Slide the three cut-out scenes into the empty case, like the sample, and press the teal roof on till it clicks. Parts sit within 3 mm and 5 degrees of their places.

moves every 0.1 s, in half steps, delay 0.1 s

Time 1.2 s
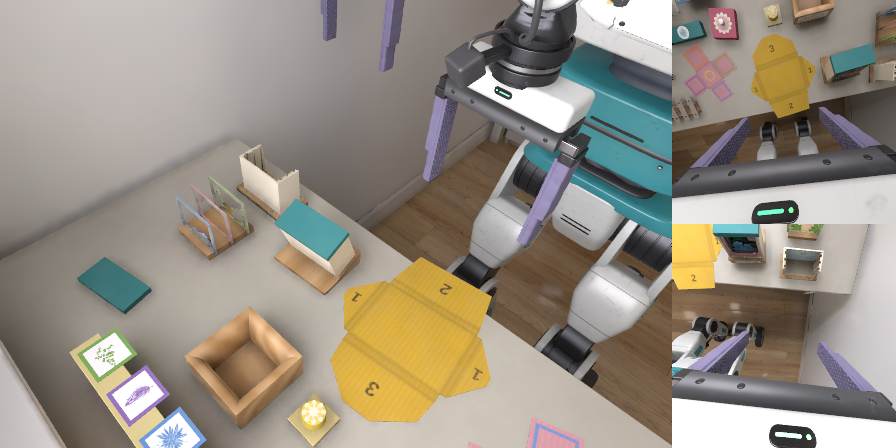C547 R509599443500600500432500573128e530543514 L544601353500600500432500573128e608543315

hold
B504500503
B516500510
B531501519
B544501528
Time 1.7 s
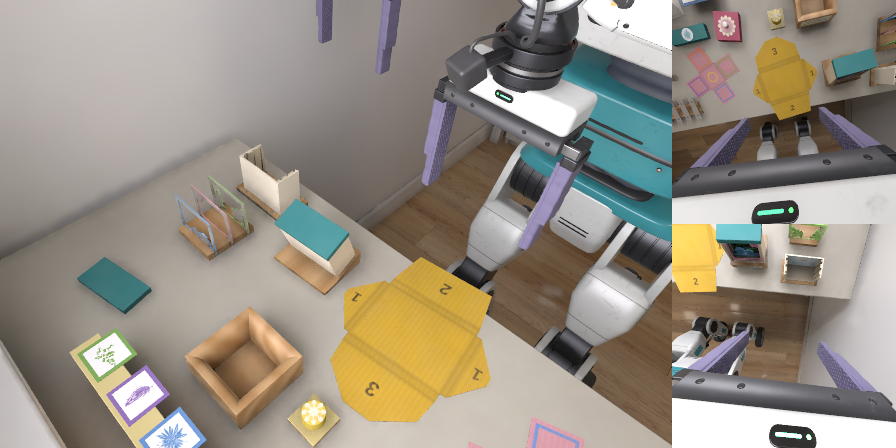C547 R506599438500600500430500572128e526543511 L543600349500600500430500571128e608543313

R497502495 B553501534
L500500498 B557502536
B556502536
B551502533
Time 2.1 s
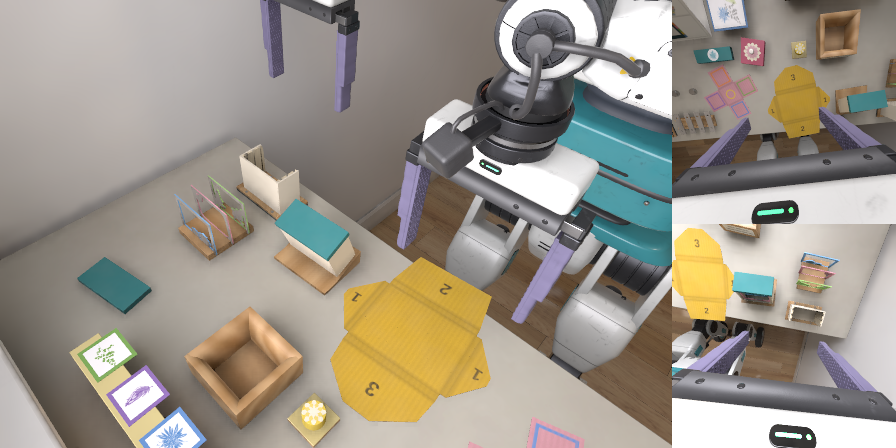C547 R488599407500600500423500564128e503544484 L534601322500600500423500564128e603543295

B543501527
B530501519
B515500510
R502498505 L502498505
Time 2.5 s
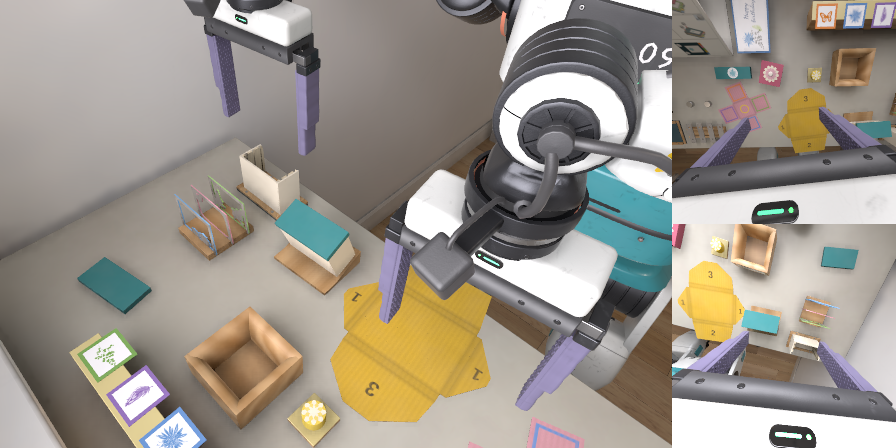C547 R478599385500600500419500558128e484544459 L530601304500600500419500558128e601543280

R502498505
L499500502
hold
hold
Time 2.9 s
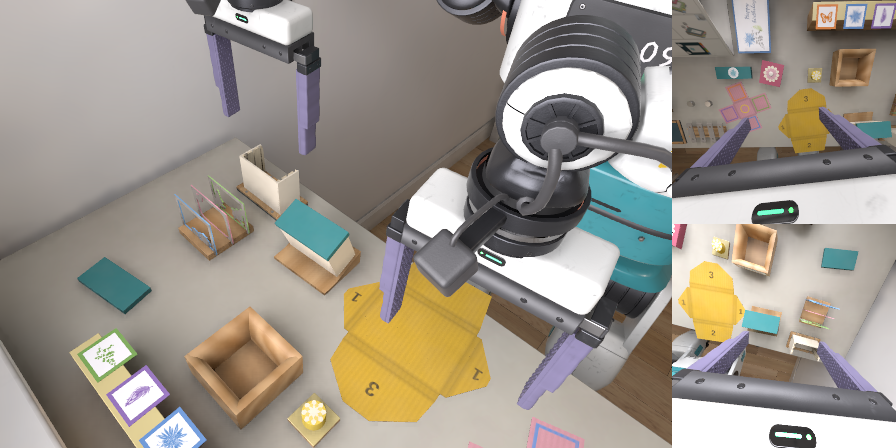C547 R478599385500600500419500558128e484543459 L530600304500600500418500558128e600543279

hold
R499502502500502500460
R492510503500518500460
R486518509500536500460
R480526513500550500460
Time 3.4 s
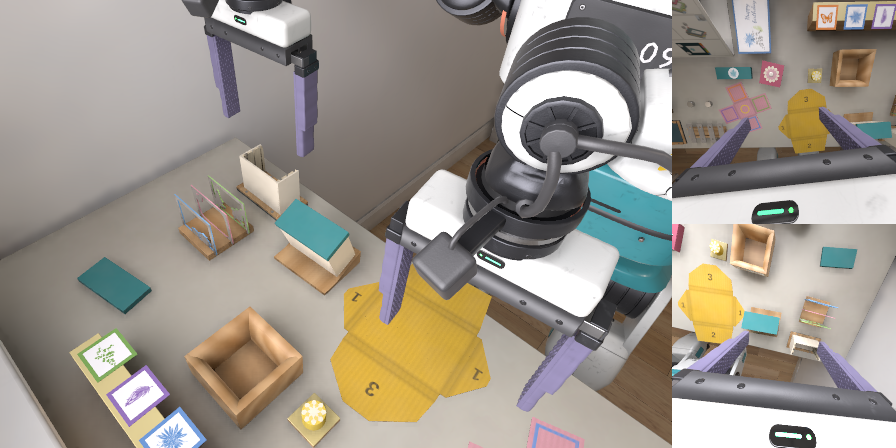C547 R477600385500600500422500563118e484542459 L530601303500600500418500558128e600543279

R477532515500558500460
R474534516500562500460
R472534517500562500460
R472534517499562502460
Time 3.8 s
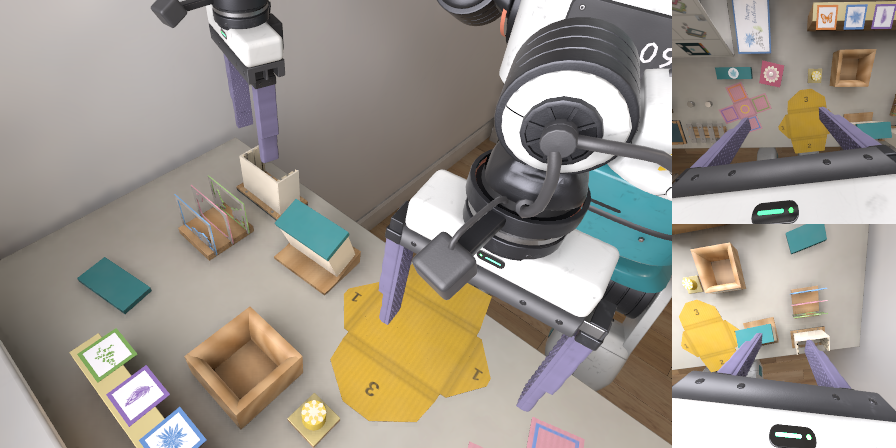C547 R472607388500600500455500589069e488537461 L530601303500600500418500558128e600543279

R474534516499562502476
R474534516500562500500
R472536517500560500500
R472538517500560500500
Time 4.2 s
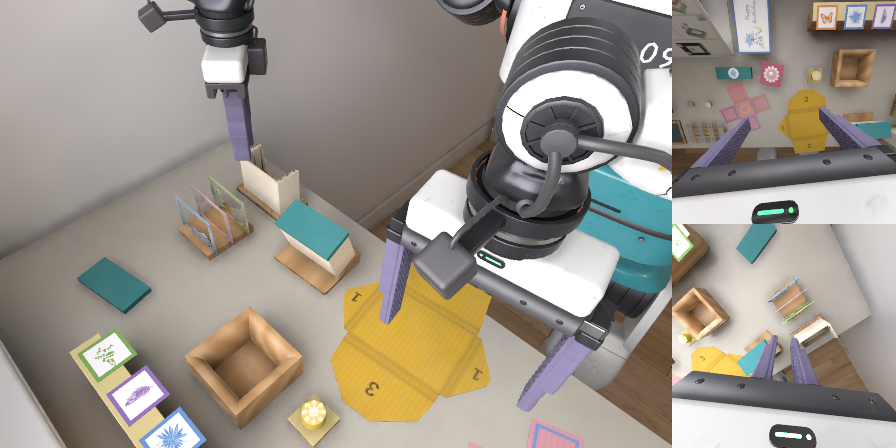C547 R466614392500600500501500600024e490534462 L530601303500600500418500558128e600543279

R472540517500562500500
R474540516500562500500
R478540513499560502500
R480540513499548502500
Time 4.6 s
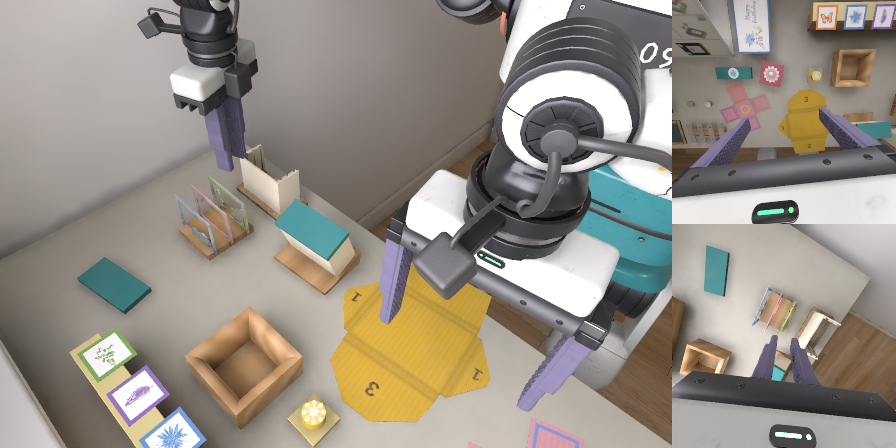C547 R460623396501600500547500589024e489534461 L530601303500600500418500558128e600543279

R480542513500532500500
R484540509500516500500
R489532506
R494516504
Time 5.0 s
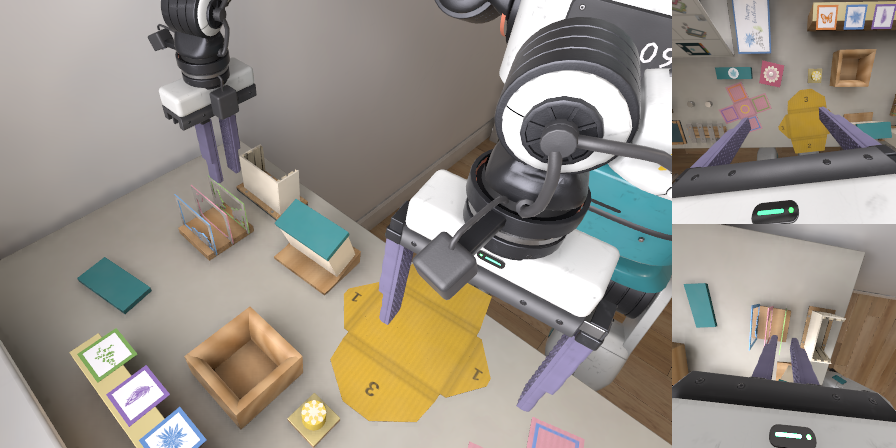C547 R456632398501600500568500573024e487536460 L530601303500600500418500558128e600543279

R497504501
hold
hold
R501512498
R499526497
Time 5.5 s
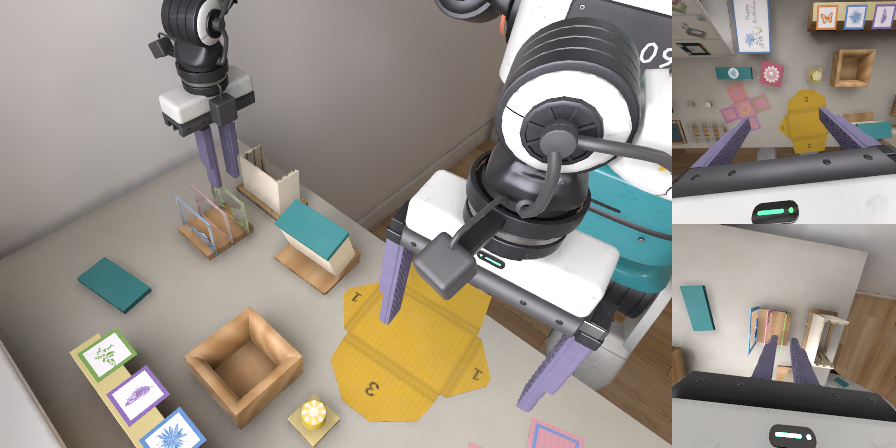C547 R455635399500600500568500573024e487537460 L530601303500600500418500558128e600543279

R499530497
R500526500
R502514501
hold
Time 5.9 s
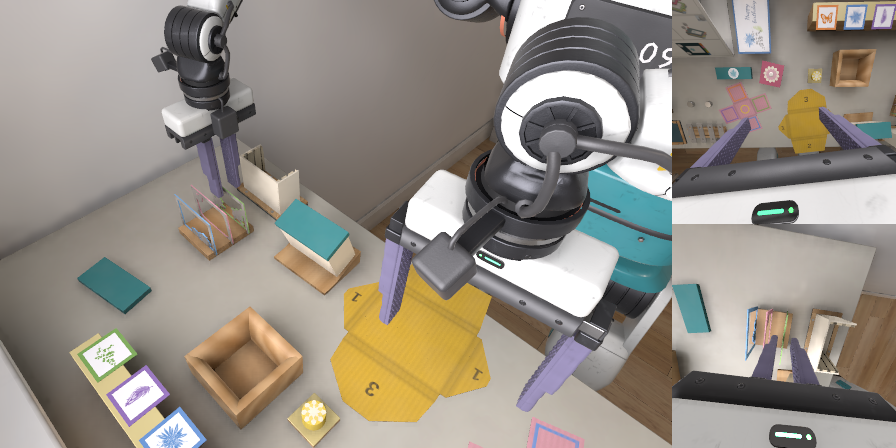C547 R455640398500600500568500573024e485540459 L530601303500600500418500558128e600543279

R500500500
R500500500500500500476
hold
hold
hold
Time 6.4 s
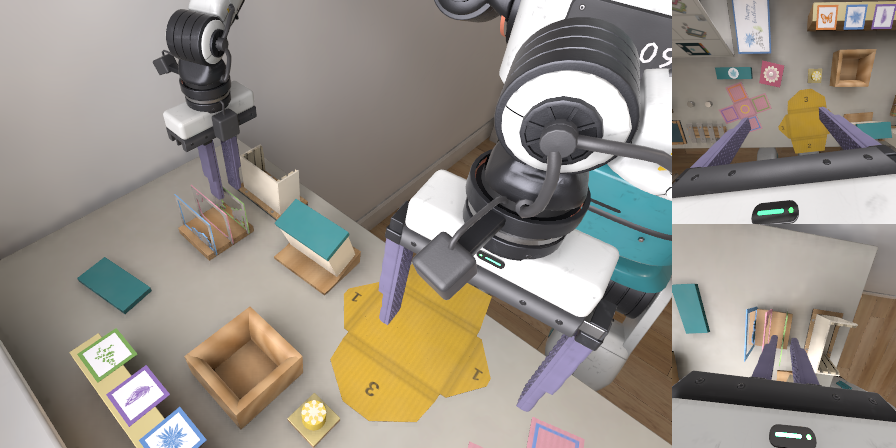C547 R455641398500600500568500573016e485540459 L530601303500600500418500558128e600543279

hold
hold
R500488500
R500474500
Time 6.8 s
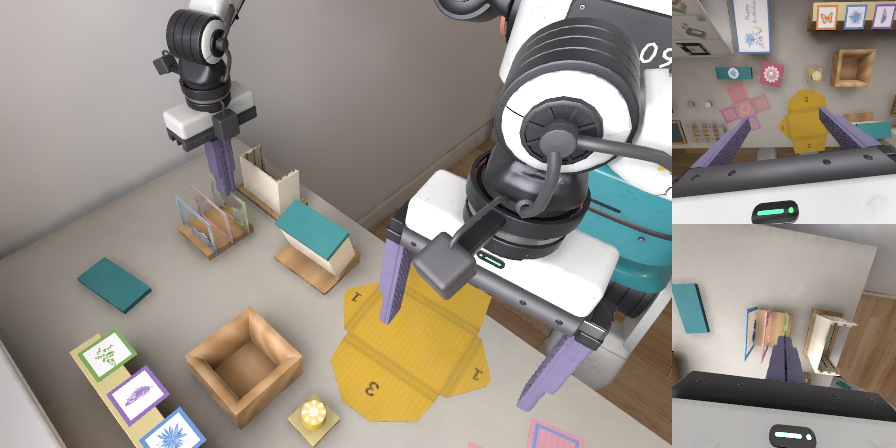C547 R455641398500600500568500573001e485540459 L530601303500600500418500558128e600543279

R498450499
R500430500
R503414503
R508412507
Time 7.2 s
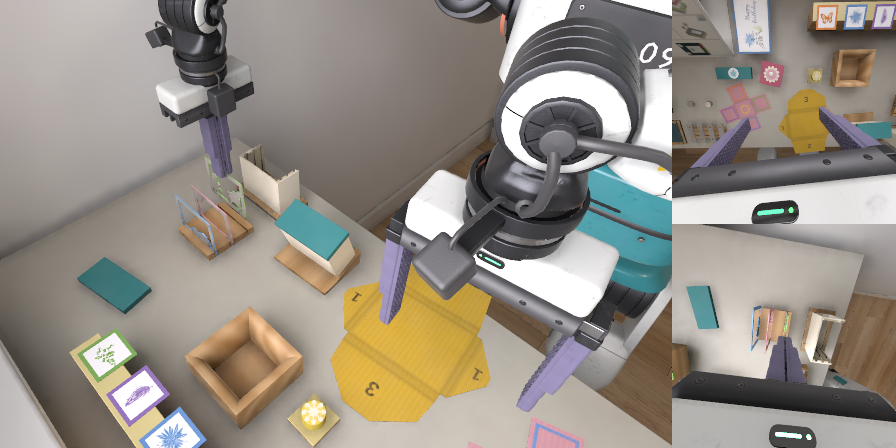C547 R455631398500600500568500573001e488535460 L530601303500600500418500558128e600543279

R523432524
R539462543
R551488557
R555508561
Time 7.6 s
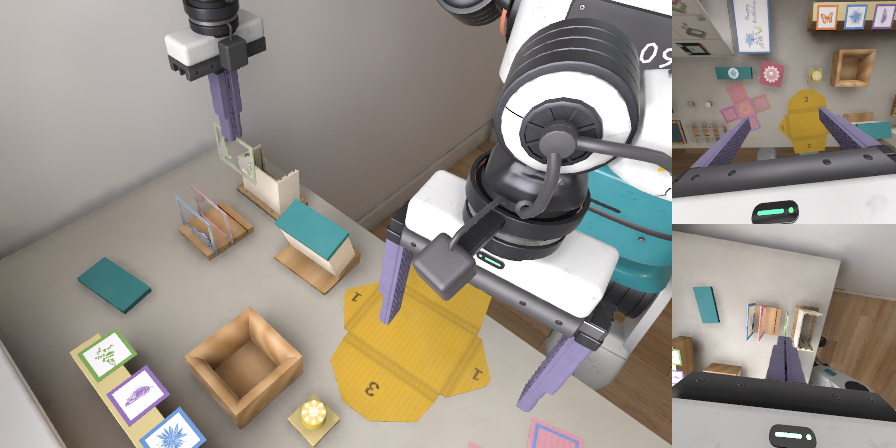C547 R460616404500600500568500573001e498525465 L530601303500600500418500558128e600543279

R541518544
R521520523
R507514509
hold
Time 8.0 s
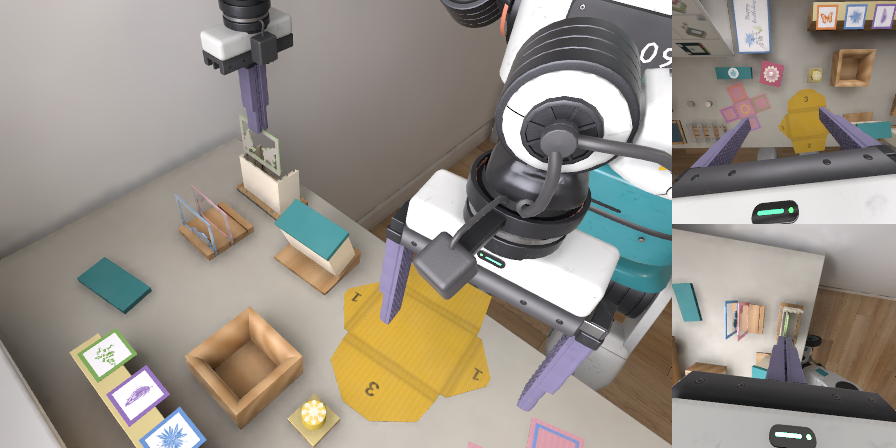C547 R469619413500600500568500573001e508520469 L530601303500600500418500558128e600543279

R500500500502500501500
hold
hold
R500508500
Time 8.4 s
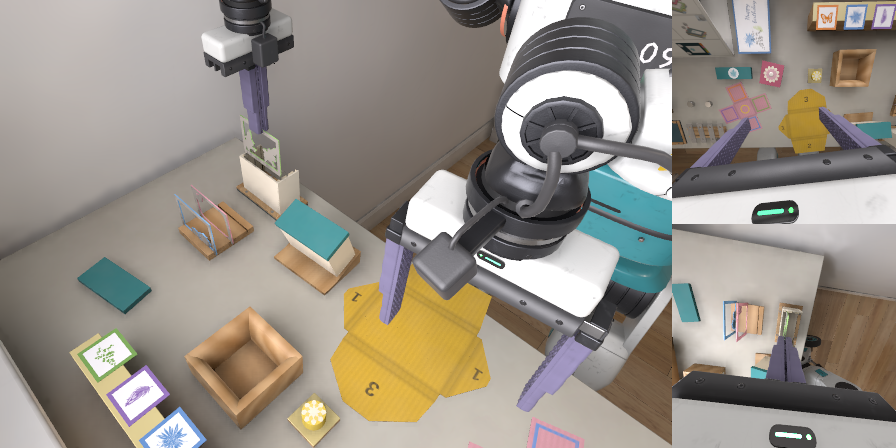C547 R469619413500600500568500573001e508520469 L530601303500600500418500558128e600543279

R500518500
R500522500
R500526500
R500540500
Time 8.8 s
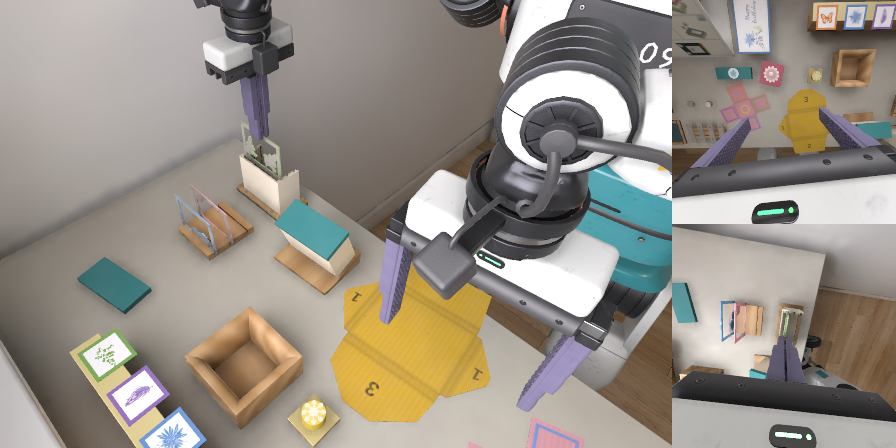C547 R469623413500600500568500573001e506520469 L530601303500600500418500558128e600543279

R500554500
R500558500
R500552500
R500538500
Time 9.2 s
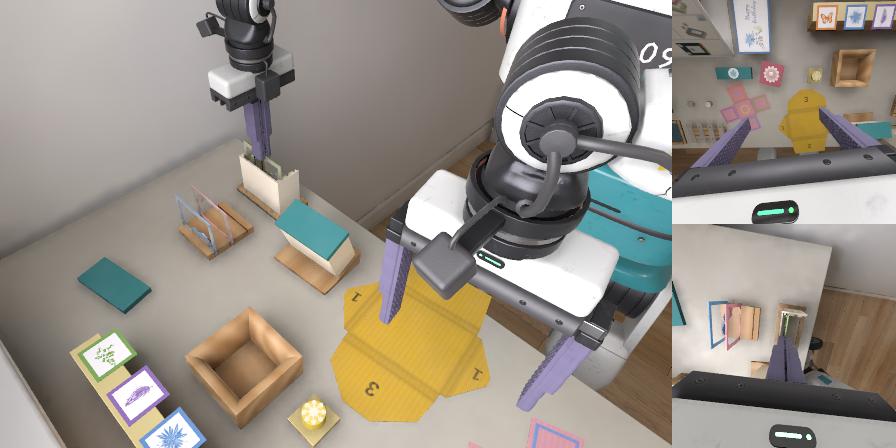C547 R469635413500600500568500573001e501524467 L530601303500600500418500558128e600543279

R500524500
R500510500
hold
hold
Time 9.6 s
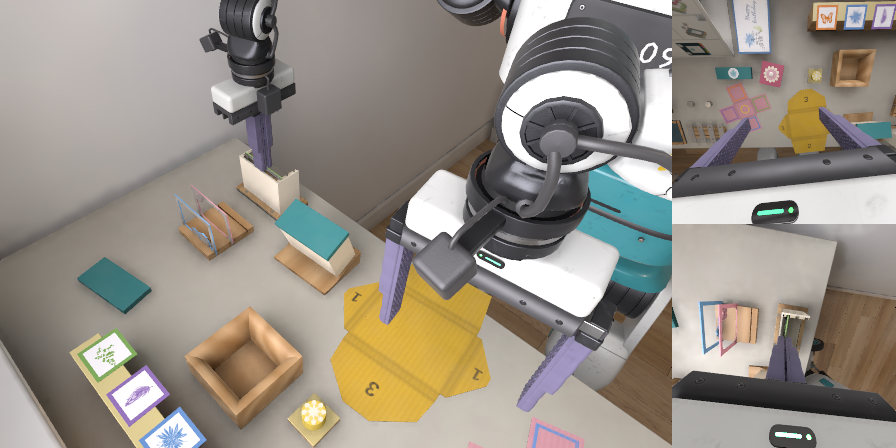C547 R469639413500600500568500573001e498526466 L530601303500600500418500558128e600543279

R500500500500500500510
R500500500500500500507
hold
hold
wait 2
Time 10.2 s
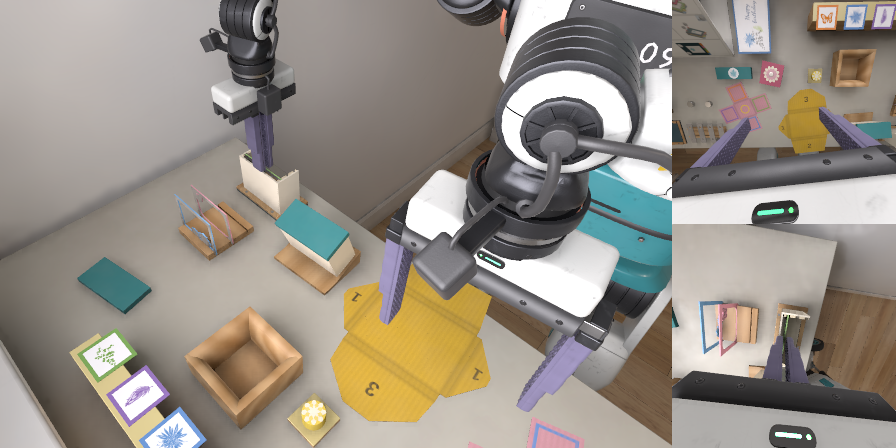C547 R469639413500600500568500573006e498526466 L530601303500600500418500558128e600543279

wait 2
R500488500
R498476499
R488470487
R476472473498500499518
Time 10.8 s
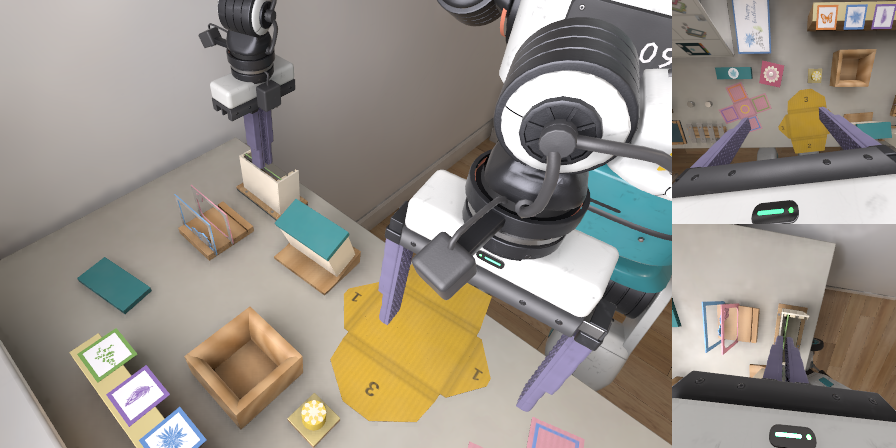C547 R469637413500600500568500573006e499525466 L530601303500600500418500558128e600543279

R458488455
R445504439500500500500
R437510430
R434510428
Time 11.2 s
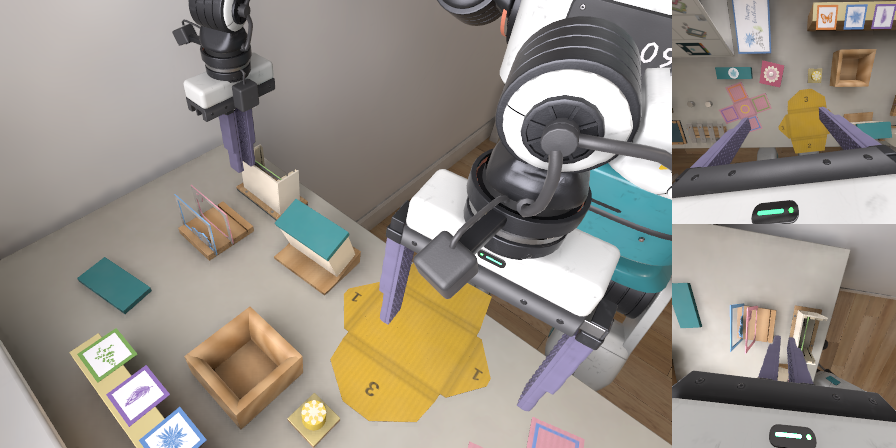C547 R460633404500600500568500573023e492532463 L530601303500600500418500558128e600543279

R437510432
R445510439
R459506456
R474504473
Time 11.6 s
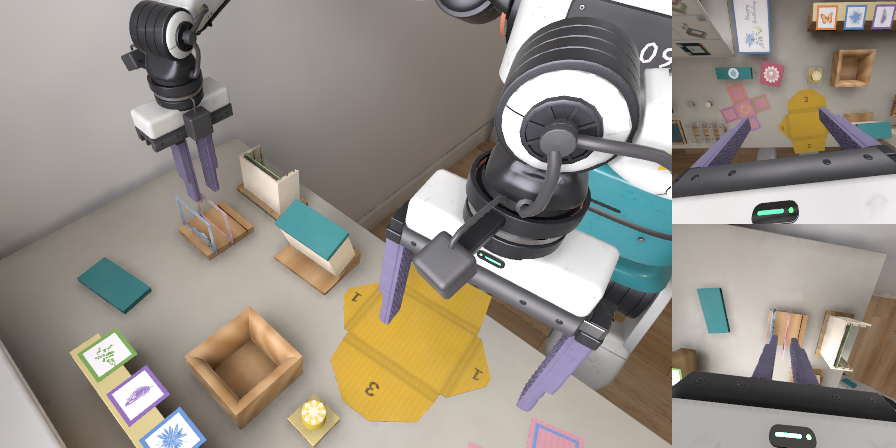C547 R448635391501600500568500573024e480554455 L530601303500600500418500558128e600543279

R486500486
hold
hold
hold
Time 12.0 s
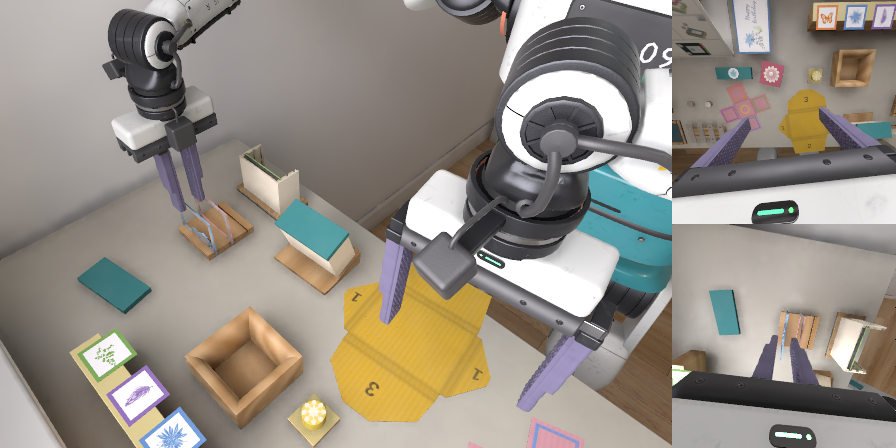C547 R443636386500600500568500573024e478562452 L530601303500600500418500558128e600543279

hold
R500512500
R499522502
R499524502
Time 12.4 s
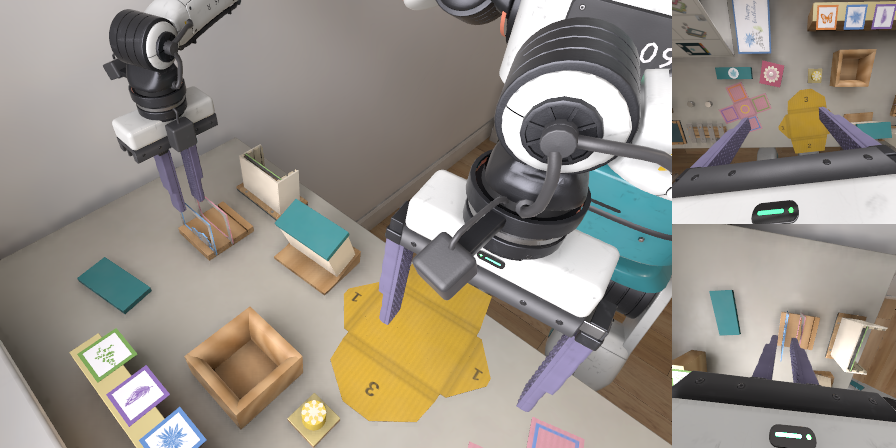C547 R443637386500600500568500573024e478562452 L530601303500600500418500558128e600543279

R500520500
R501512498
R500504500
hold
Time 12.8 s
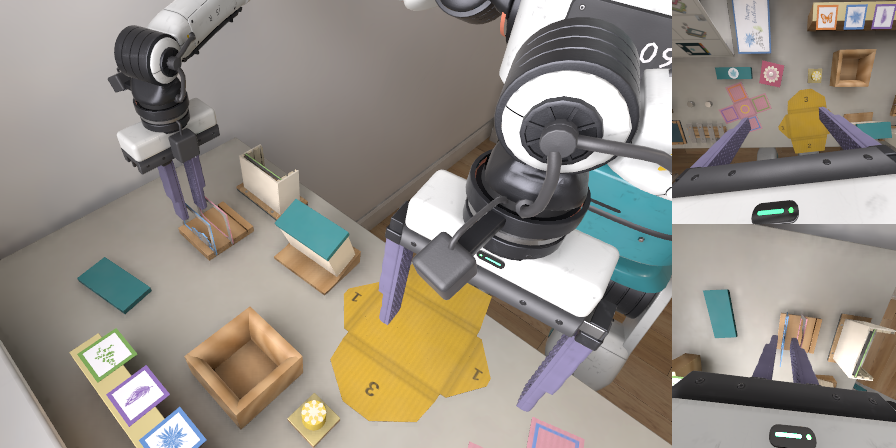C547 R443641386500600500568500573024e478563452 L530601303500600500418500558128e600543279

R500500500500500500476
hold
hold
hold
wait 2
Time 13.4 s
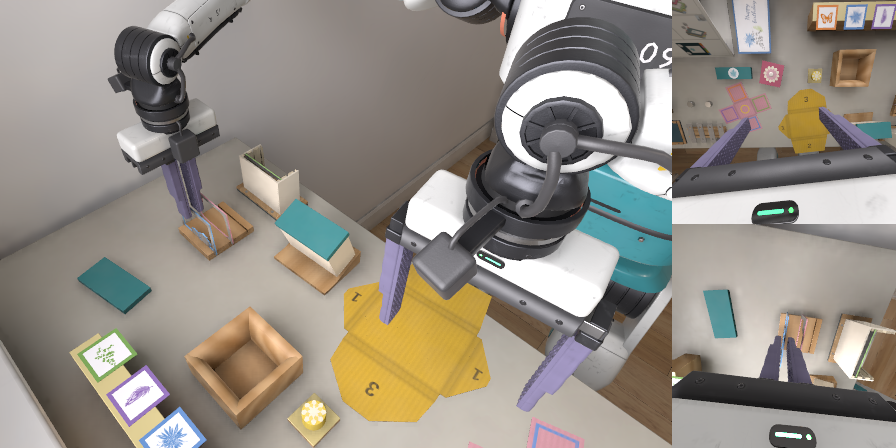C547 R443641386500600500568500573001e478563452 L530601303500600500418500558128e600543279

hold
hold
R500488500
R500474500
R500452500
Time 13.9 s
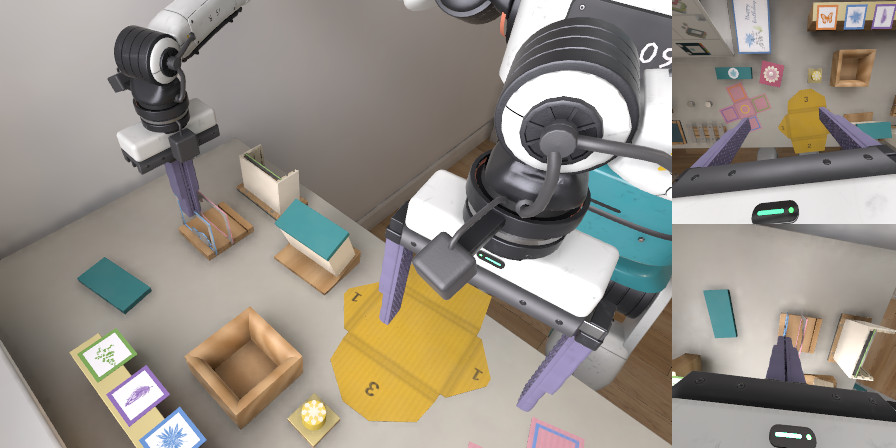C547 R443640386500600500568500573001e478563452 L530601303500600500418500558128e600543279

R500432500
R501416503
R506412507
R523430524
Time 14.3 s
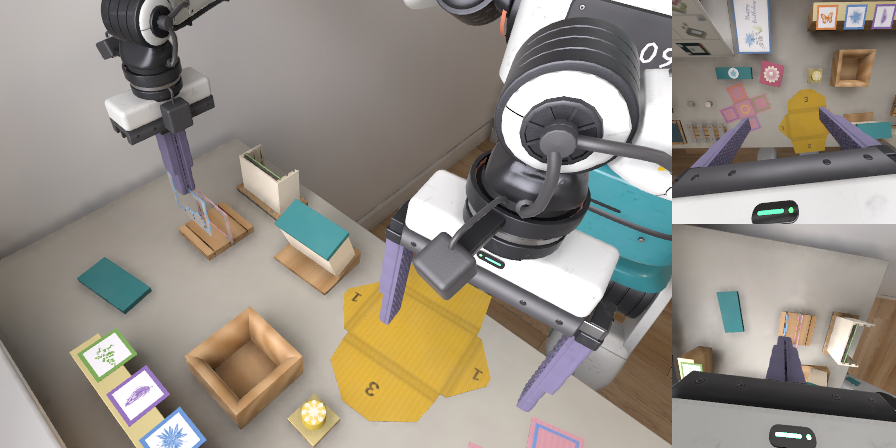C547 R443626386500600500568501573001e478560453 L530601303500600500418500558128e600543279

R539456542e533422541
R554480558
R563498570
R569504575
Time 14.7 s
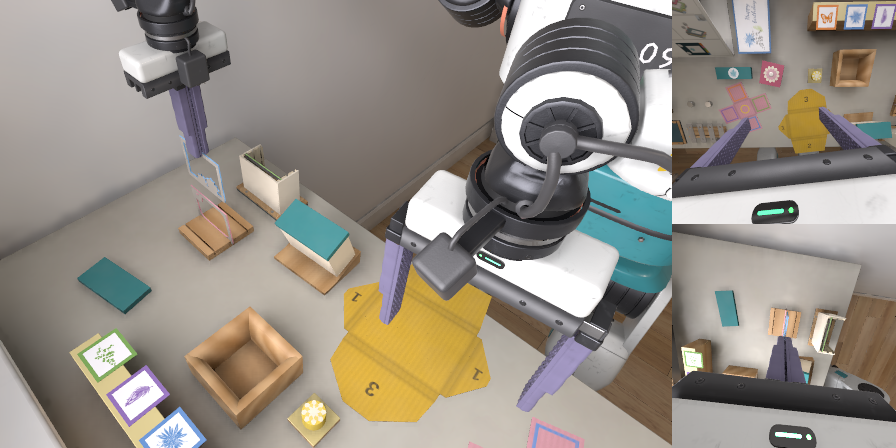C547 R451615394499600500568501573001e486543461 L530601303500600500418500558128e600543279

R570502573
R564506571
R557510563
R539516543
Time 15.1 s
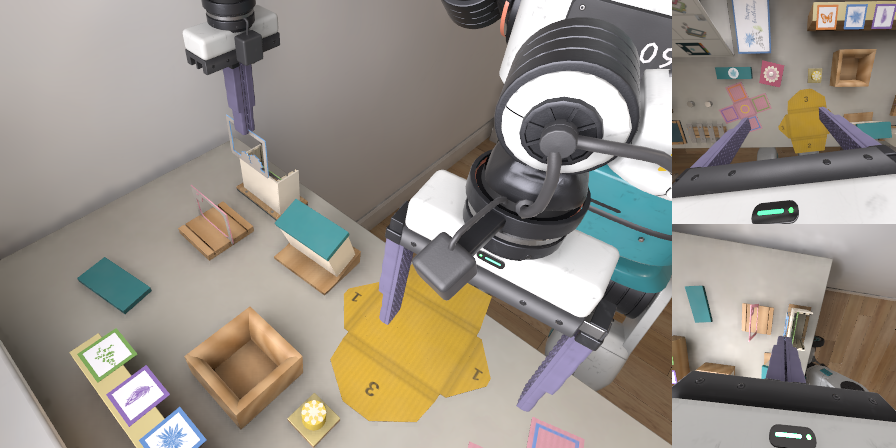C547 R466616410499600499568501573001e505526471 L530601303500600500418500558128e600543279

R521518523
R507512509
hold
hold
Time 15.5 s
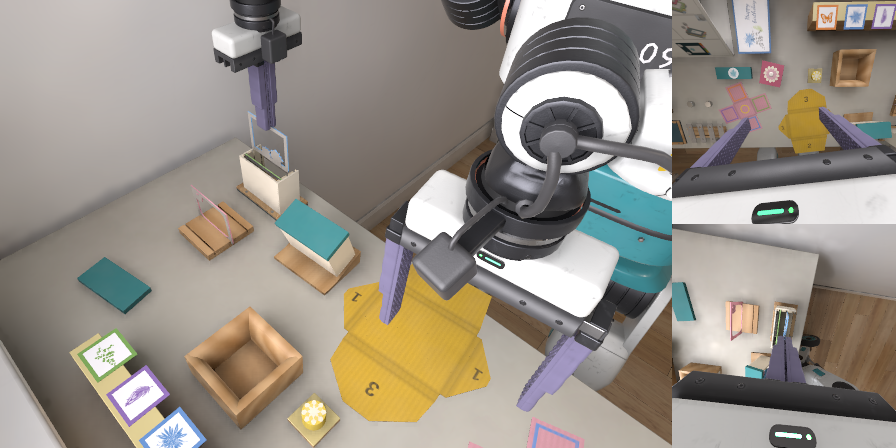C547 R472620416500600499568501573001e512524474 L530601303500600500418500558128e600543279

R498508499
R497514501
R499518502
R500522500
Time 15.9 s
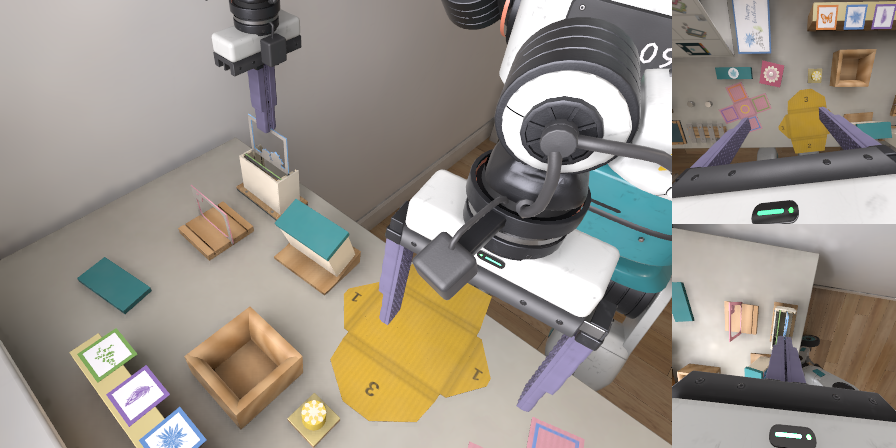C547 R472621417500600500568500573001e511524473 L530601303500600500418500558128e600543279

R500528500
R500536500
R500548500
R500554500
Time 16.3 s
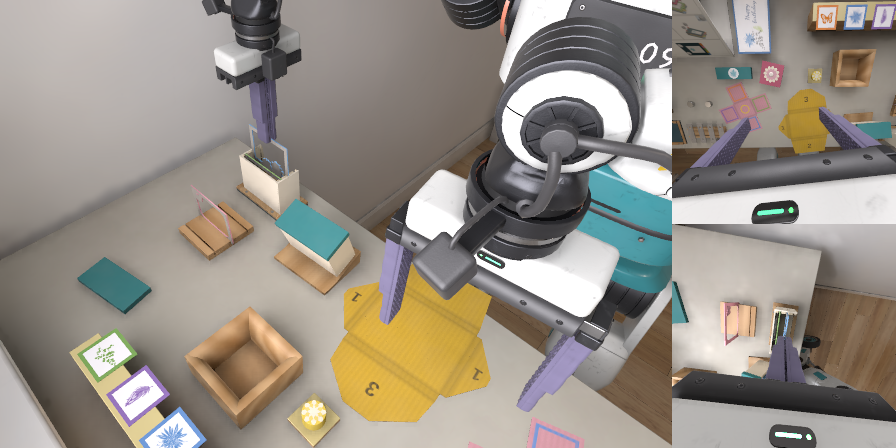C547 R472628417500600500568500573001e508525473 L530601303500600500418500558128e600543279

R500550500
R500540500
R500528500
R500518500
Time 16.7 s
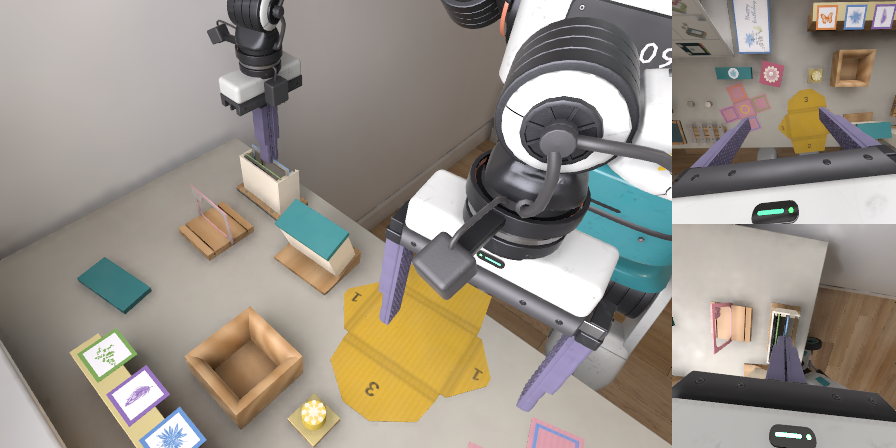C547 R472638417500600500568500573001e502528470 L530601303500600500418500558128e600543279

R500508500
R500502500
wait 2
R500500500500500500510
R500500500500500500507
hold
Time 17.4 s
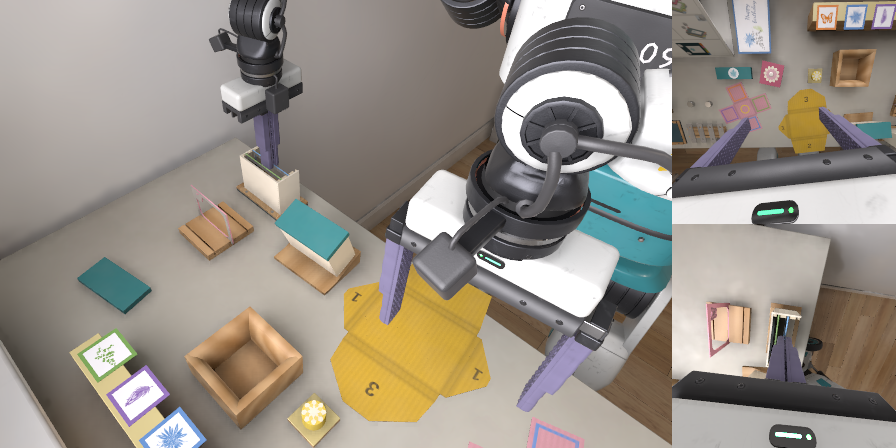C547 R472641417500600500568500573001e501529470 L530601303500600500418500558128e600543279

hold
hold
hold
hold
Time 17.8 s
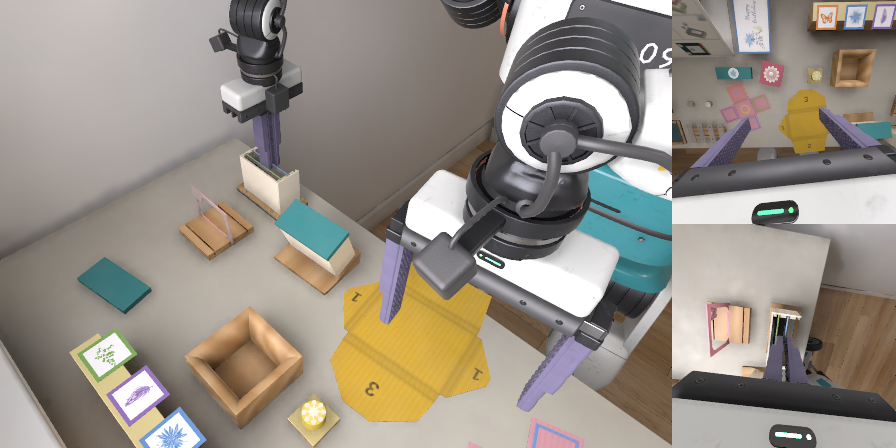C547 R472641417500600500568500573006e501529470 L530601303500600500418500558128e600543279

hold
R500490500
R498478499
R495466496e513498510
R490464487500500500518
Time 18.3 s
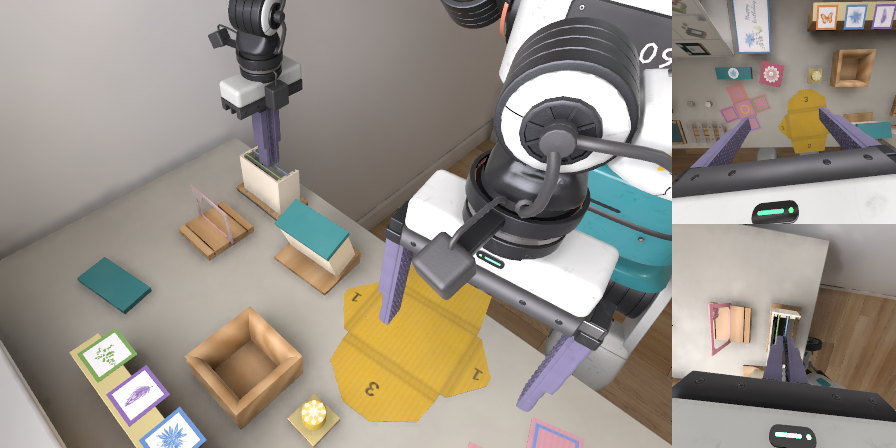C547 R472639417500600500568500573006e502528470 L530601303500600500418500558128e600543279

R473476470
R456494453
R443508437
R437512430
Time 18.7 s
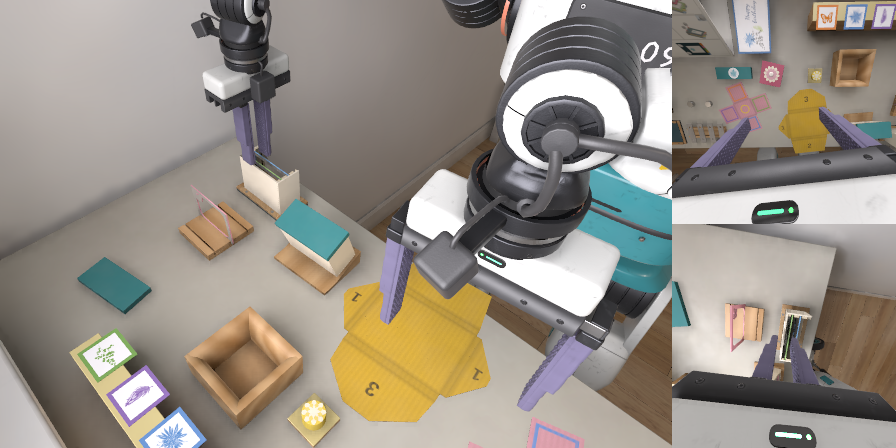C547 R466633410500600500568500573024e498532469 L530601303500600500418500558128e600543279

R439510433
R443508438
R460508454
R475506471
